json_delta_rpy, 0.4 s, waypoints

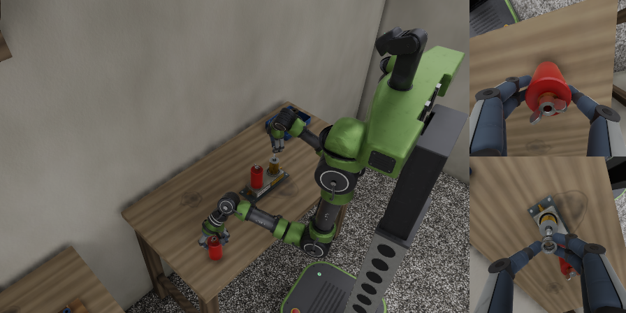R 502 -156 1027, 1 0 -100, -81 58 0, 14, tips 0 -16 144, 12 16 146, -12 15 146. L 467 358 907, 0 0 -100, 50 87 0, 49, tips 0 35 145, 12 -32 146, -12 -31 146. Base. Camera -148 1029 2304, 42 -57 -70, -81 -58 -2

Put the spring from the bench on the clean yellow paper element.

{"right": {"position": {"x": 0.9, "y": 0.0, "z": -43.1}, "rotation": {"roll": 0.1, "pitch": 0.0, "yaw": -0.1}, "grip": 0.00, "thumb": {"thumb_x": 0.0, "thumb_y": 7.0, "thumb_z": -2.5}, "index": {"index_x": 0.0, "index_y": -5.5, "index_z": -1.7}, "middle": {"middle_x": 0.0, "middle_y": -6.7, "middle_z": -2.6}}, "left": {"position": {"x": 0.1, "y": 0.2, "z": 0.5}, "grip": 0.27, "thumb": {"thumb_x": 0.0, "thumb_y": -21.8, "thumb_z": -5.0}, "index": {"index_x": 0.0, "index_y": 15.2, "index_z": -3.1}, "middle": {"middle_x": 0.0, "middle_y": 18.1, "middle_z": -5.0}}, "base": {"forward": 0.0, "left": -0.2, "turn_left": 0.0}}
